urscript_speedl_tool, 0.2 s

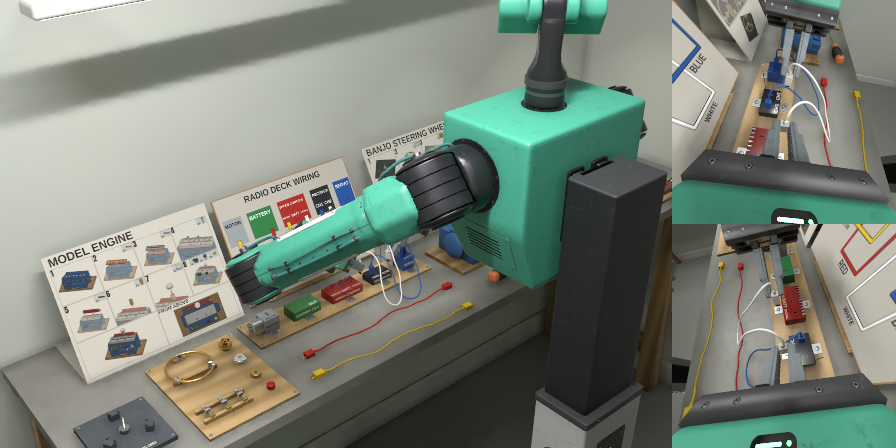R 118 1100 1889, -56 70 -43, -61 0 79, 12. L 25 1100 1813, 61 63 48, 62 0 -79, 12. Base. Camera 1202, -1 48 88, 100 3 0

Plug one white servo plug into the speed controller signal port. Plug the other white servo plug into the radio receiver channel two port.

speedl(in_tool([-0.012, 0.118, 0.016, 0.00, 0.00, 0.00]), a=5) # right
rq_move(255) # right
speedl(in_tool([-0.011, -0.125, 0.009, 0.00, 0.00, 0.00]), a=5) # left
rq_move(255) # left
set_base([0.000, 0.000, 0.00])
